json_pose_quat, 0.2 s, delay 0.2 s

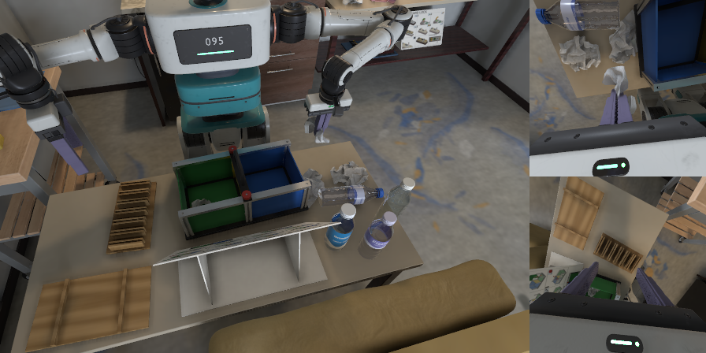R 367 -370 1083, 0 0 -100, -95 -30 0, 90. L 250 306 932, -15 0 -99, 3 -100 -1, 2. Base. Camera 928 -20 1616, -61 13 -79, 19 98 1
{"right": {"position": [0.367, -0.370, 1.083], "rotation": [0.002, 0.807, -0.590, 0.000], "gripper": 0.090}, "left": {"position": [0.250, 0.306, 0.932], "rotation": [0.002, -0.997, -0.016, 0.075], "gripper": 0.002}, "base": [0.000, 0.000, 0.000]}

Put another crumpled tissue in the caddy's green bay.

{"right": {"position": [0.367, -0.371, 1.082], "rotation": [0.001, 0.807, -0.590, -0.001]}, "left": {"position": [0.281, 0.217, 0.968], "rotation": [0.004, -0.996, 0.054, 0.073], "gripper": 0.005}}
